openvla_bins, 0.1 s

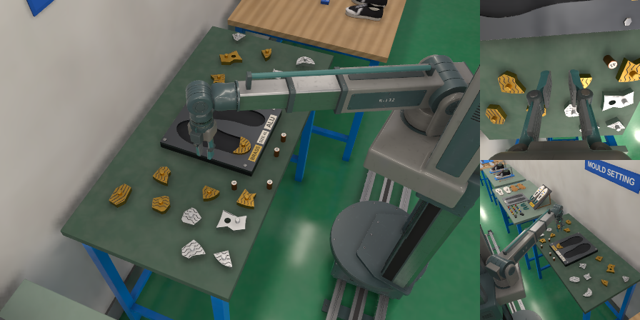R -107 -25 1344, 1 62 79, 91 31 -26, 24. Base. Camera 2009, -1 -61 -79

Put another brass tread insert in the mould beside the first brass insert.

128 128 128 128 128 128 62 126 138 126
